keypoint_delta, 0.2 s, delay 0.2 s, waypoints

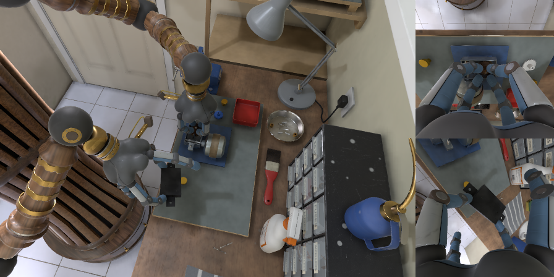R -105 675 239, 56 82 -12, 9 -20 -98, 82, tips 0 -51 179, 115 0 177, -1 51 179, -115 0 177. L -13 755 472, 0 100 0, -55 0 83, 20, tips 0 20 179, 20 0 179, 0 -20 179, -20 0 179. Camera 876, 3 87 49, 100 -4 0

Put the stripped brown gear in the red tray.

R500500499501496488497504516t500514496i500500500m500481494r499500499 L499508500499500504503500497t500500500i500500500m500500500r500500500
